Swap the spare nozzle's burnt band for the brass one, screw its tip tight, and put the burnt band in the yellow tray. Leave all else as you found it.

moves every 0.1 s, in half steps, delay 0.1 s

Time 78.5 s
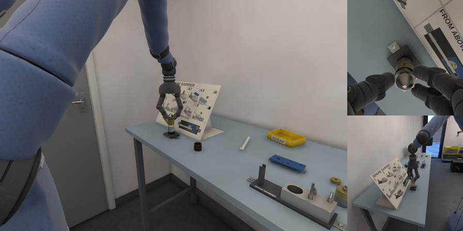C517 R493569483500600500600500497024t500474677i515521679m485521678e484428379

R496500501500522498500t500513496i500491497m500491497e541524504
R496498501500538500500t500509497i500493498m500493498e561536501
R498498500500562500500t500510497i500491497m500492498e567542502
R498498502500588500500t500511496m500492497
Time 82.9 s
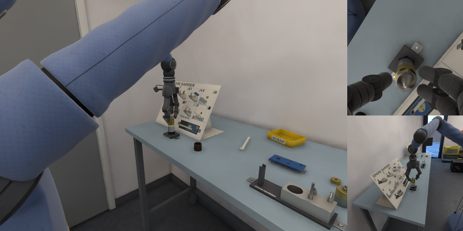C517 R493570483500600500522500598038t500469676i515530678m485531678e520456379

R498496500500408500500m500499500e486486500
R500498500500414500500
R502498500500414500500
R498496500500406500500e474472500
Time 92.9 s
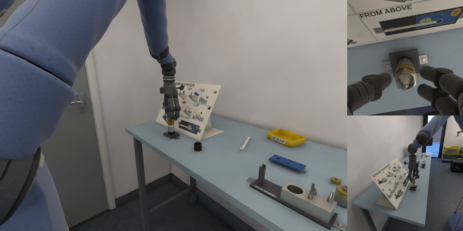C517 R493569484501600500546499411038t500469676i515530678m485530678e484429380

R498498500500484500500t500505500i500494500m500494500e516510502
R494496499500492500500t500505500i500494500m500494500
Rt500505500i500494500m500494500e523514503
R498498500t500499500i500494500m500499500
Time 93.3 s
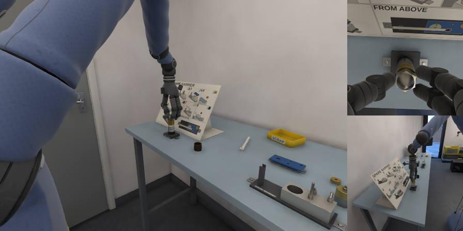C517 R493570484500600500560500420026t500475676i515523678m485523678e487430379

R498500500500502500500t500503499i500497499m500497499e523516503
R496500501500504500500t500512495i500491496m500490496e525518504
R496500501500508500500t500522492i500485494m500483494e527518504
R496498501500514498500t500525490i500483493m500481493e527518504
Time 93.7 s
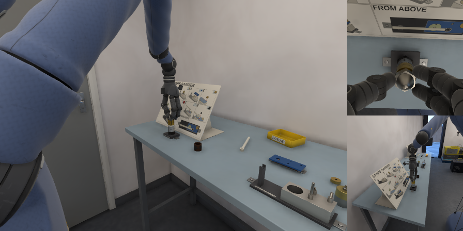C517 R493570484500600500558500419021t500476676i515520678m485521678e493433379

R498498500500526498500t500523490e537526502
R498498500500542500500t500523490i500483493m500481493
R498498500500564500500
R498498500500584500500
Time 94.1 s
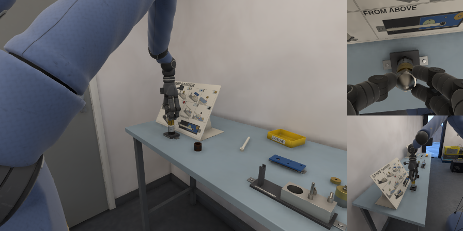C517 R493570484500600500536500407019t500478676i515519678m485520678e500438378

R498498500500592500500
R498498500500594500500e537534506
R498498500500594498500
R498498500500594498500
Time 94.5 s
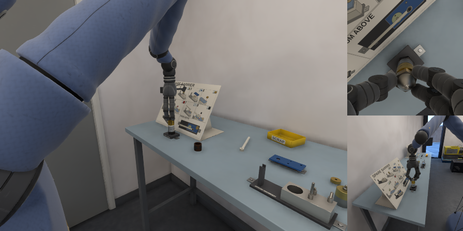C517 R494570484500600500469500405019t500478676i515519678m485520678e509444378

R498498500500594500500
R498498500500594500500e529534506
R498498500500594498500
R496498501500596498500
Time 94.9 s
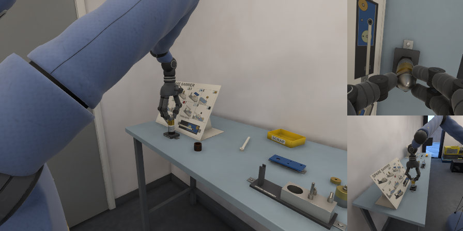C517 R494570483500600500420500440019t500478676i515519678m485520678e514450378

R496498501500596500500e528534508
R498498500500594500500
R498498500500582498500e509516507
R496498501500566498500
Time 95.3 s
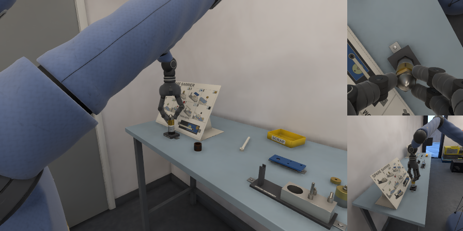C517 R494570483500600500400500508019t500478676i515519678m485520678e520456379

R496498501500542498500
R498498500500516500500
hold
hold
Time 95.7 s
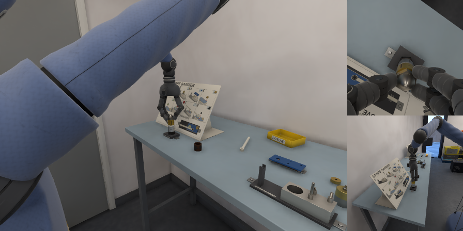C517 R494570483500600500408500540019t500478676i515519678m485520678e522458379

R496500501500500498500t500524490i500481493m500479492
R496500501500506498500t500525489
R498502500500514500500
R498504500500520500500
